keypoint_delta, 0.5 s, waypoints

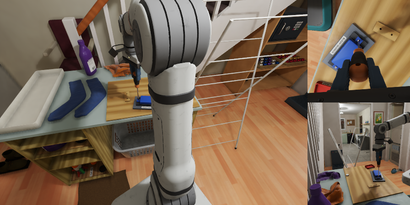R -86 377 561, 1 100 0, -68 1 74, 27. Camera 567, 0 70 71, 100 0 0

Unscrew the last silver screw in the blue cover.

R499504502503500542495500455
